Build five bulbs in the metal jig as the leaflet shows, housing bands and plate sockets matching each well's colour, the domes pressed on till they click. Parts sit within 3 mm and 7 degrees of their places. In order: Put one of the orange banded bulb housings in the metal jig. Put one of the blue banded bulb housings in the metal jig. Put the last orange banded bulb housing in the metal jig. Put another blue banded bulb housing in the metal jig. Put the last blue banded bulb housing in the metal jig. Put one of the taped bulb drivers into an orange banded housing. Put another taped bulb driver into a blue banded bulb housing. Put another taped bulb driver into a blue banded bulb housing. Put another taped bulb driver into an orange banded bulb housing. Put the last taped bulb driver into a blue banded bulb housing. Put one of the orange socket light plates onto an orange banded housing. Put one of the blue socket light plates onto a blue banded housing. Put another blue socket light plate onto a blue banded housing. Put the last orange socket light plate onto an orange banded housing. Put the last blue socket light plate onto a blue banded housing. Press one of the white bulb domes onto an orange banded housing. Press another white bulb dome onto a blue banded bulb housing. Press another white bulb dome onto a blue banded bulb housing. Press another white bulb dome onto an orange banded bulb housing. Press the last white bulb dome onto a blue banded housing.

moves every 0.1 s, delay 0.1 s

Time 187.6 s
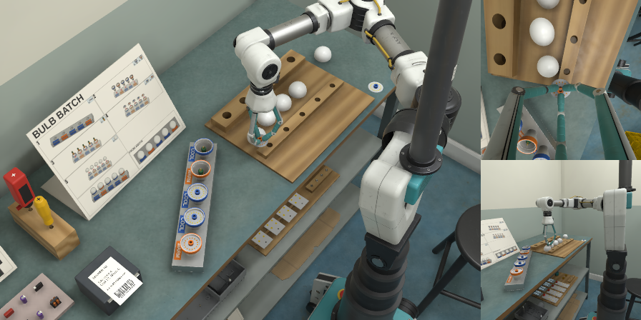C552 R506850541501600500555499417009t500488699i509505699m490506699e572779595

R443487461500491501500
R442487461500491501500
R443488462500491501500
R447489465500491501500
R454491469500492501500
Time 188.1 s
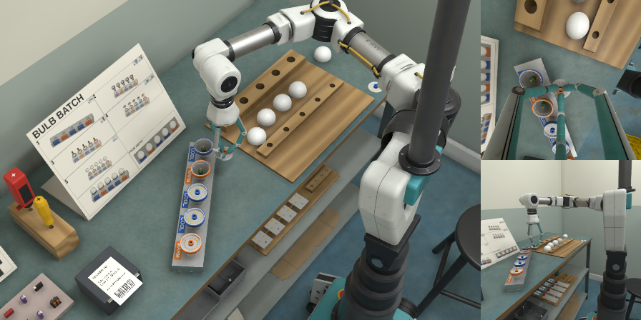C552 R481845525501600500566499425009t500488699i509505699m490506699e547776579

R467498477500494501500
R481504486
R492506493
R497504497i491495496m508494497
hold
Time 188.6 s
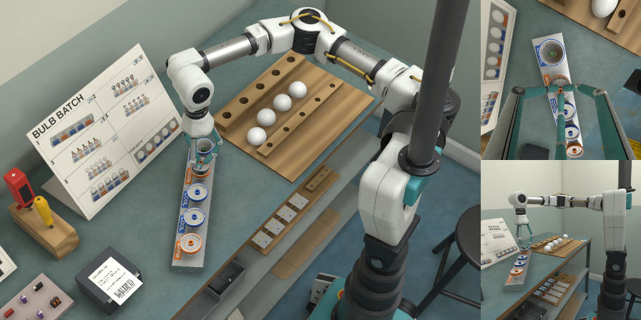C552 R470846518501600500571499429009t500488699i509505699m490506699e540776572

hold
hold
hold
hold
R500504499i493494497m510496497
